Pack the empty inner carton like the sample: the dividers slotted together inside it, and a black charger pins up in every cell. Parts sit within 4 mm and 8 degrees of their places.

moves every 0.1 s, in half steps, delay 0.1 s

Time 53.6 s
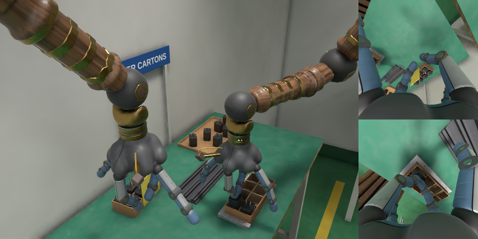C527 R538654424500600500559500581000t500492678i616500676m500508678r385500677e627576478 L475624387501600501441502419016t500518679i646500658m500483679r354500657e440475326

R502506500e505508486
hold
hold
R502502500t500510494m500486491e502506490
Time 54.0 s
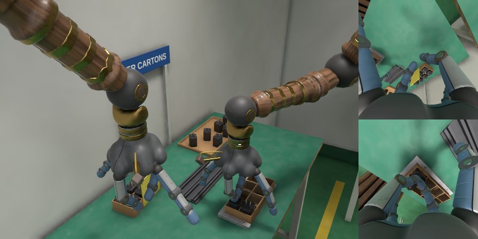C527 R538656424500600500559500581000t500492678i616500676m500508678r385500677e629578474 L474624387501600501441502419016t500518679i646500658m500483679r354500657e440475326

R502506500t500503498m500495497e507510482
Rt500499500m500501500e503506486
Rt500499500m500501500
Rt500498500m500502500e502506490
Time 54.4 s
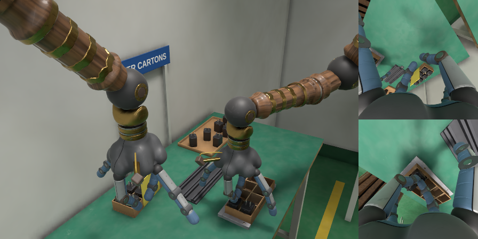C527 R538657424500600500559500581000t500491678i616500676m500509678r385500677e630579472 L474624387501600501441502419016t500518679i646500658m500483679r354500657e440475326

R504494500t500498500m500502500e507510484
R504472504t500494500i507500497m500506500r493500497
R502454512t500493500i518500490m500507500r482500490
R502460542i520500489r480500488
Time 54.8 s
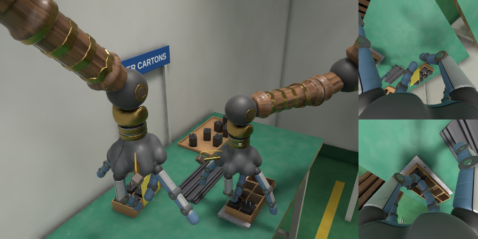C527 R538655424500600500559500581005t500488678i617500676m500512678r383500676e631581471 L474624387501600501441502419016t500518679i646500658m500483679r354500657e440475326

R501476574i516500490r481500488
R500488598i512500491r486500490e514476547
R502496604i510500492r491500493e514474549
R502500606r496500496e514476545
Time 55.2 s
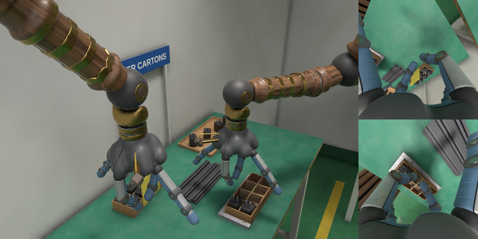C527 R537648439500600500559500581016t500482678i638500664m500518678r359500662e634577478 L474624387501600501441502419016t500518679i646500658m500483679r354500657e440475326

R500500606500502500500r495500496e514476541
R500498606e513476539
R502498604i501500499e511476536
R502498606r499500499e509476536
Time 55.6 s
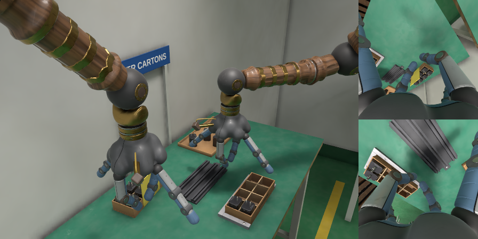C527 R537649462500600500559500581016t500482678i645500658m500518678r355500659e638572487 L474624387501600501441502419016t500518679i646500658m500483679r354500657e440475326

R502498606e505474534
R500498606502502500500e501474532
R500498606e499474532
R502498604e497474532
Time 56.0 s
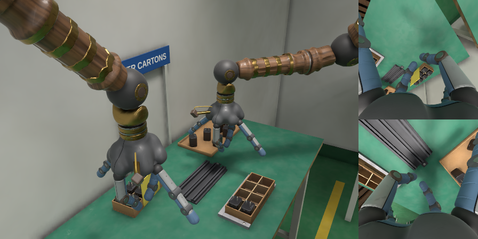C527 R537649486500600500560500580016t500482678i646500657m500518678r354500657e640566495 L474624387501600501441502419016t500518679i646500658m500483679r354500657e440475326

R502498604e495472530
R500500604500502502500e489472530
R502502602e485472527
R503508584
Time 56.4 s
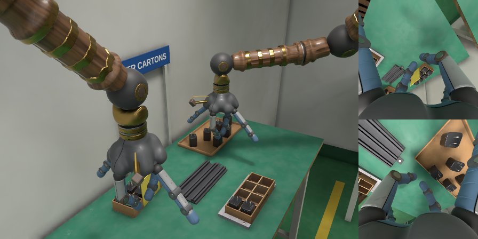C527 R536649509500600500560500580016t500482678i646500657m500518678r354500658e639560502 L474624387501600501441502419016t500518679i646500658m500483679r354500657e440475326

R502512558
R503510528
hold
hold
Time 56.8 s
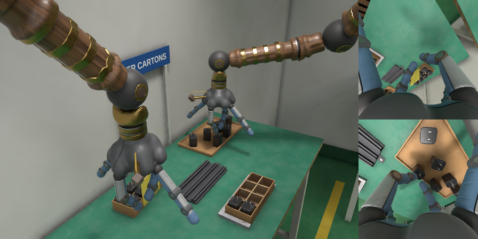C527 R536651523500600499561500580016t500482678i646500657m500518678r354500658e637557504 L474624387501600501441502419016t500518679i646500658m500483679r354500657e440475326

R502498498
R502502500t500502500m500498500
R502514500500498500500t500504500m500496500
R502526500t500504500
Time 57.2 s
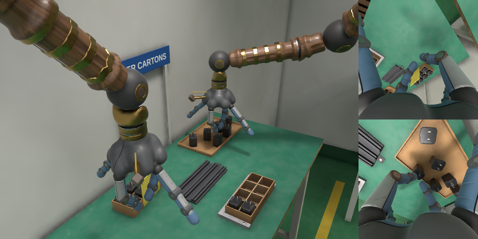C527 R536651523500600500561500580016t500483678i646500657m500518679r354500658e637558504 L475624386501600501441502419016t500518679i646500658m500483679r354500657e440475326

R504524498t500504500m500495500
R504516498t500504500m500495500
Rt500504500m500495500
Rt500504500m500495500
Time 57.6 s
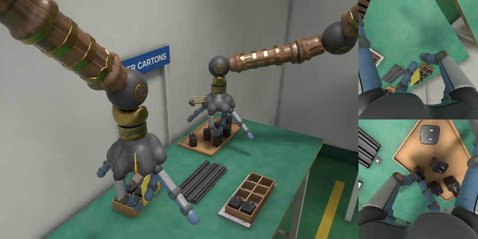C527 R536656523500600500560500580005t500488679i646500657m500513679r354500658e636559502 L474624387501600501441502419016t500518679i646500658m500483679r354500657e440475326

R502500500t500504500m500495500
R502494500t500502498m500495497
R504464500t500507495i495500505m500488492r505500504e503486516
R504432498t500512492i492500506m500482487r507500506e511478522
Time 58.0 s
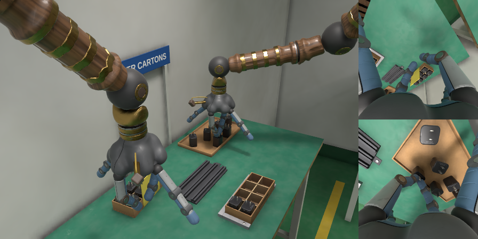C527 R536656523500600500560500580000t500490679i646500657m500510680r354500658e636559502 L474624387501600501441502419016t500518679i646500658m500483679r354500657e440475326

R504422490t500510494m500486491r508500506e513480519
R507432474t500511493i490500508m500485490r508500506e512488512
R512456442t500512492i494500504m500484489r508500506e516504499
R517476413i496500502m500483488r508500505e519518485
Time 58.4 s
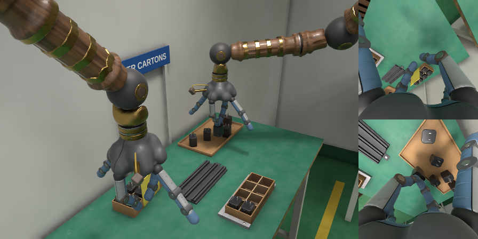C527 R537642520500600500560500580000t500491678i634500668m500508678r363500664e640556506 L475624387501600501441502419016t500518679i646500658m500483679r354500657e440475326

R520490397i498500502r508500505e517526475
R522498395i494500504r508500505e513528470
R522500393500498498500i492500504r508500505e511528470
R522500393i495500503r509500505e507526470
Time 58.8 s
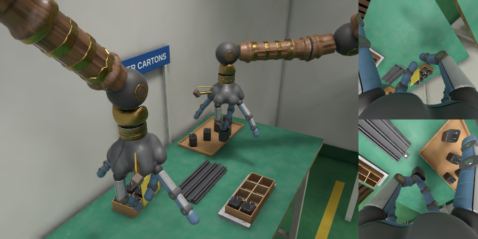C527 R541638500499600500560500580000t500492677i629500671m500508677r372500671e645561501 L474624386501600501441502419016t500518679i646500658m500483679r354500657e440475326

R522500393i497500501m500483489r508500504e505526470
R520500395t500510494i496500502m500486491r506500503e503526470
R520500393t500511494m500484490r505500502e499526468
R522498395t500510494i495500502m500486491e497524468
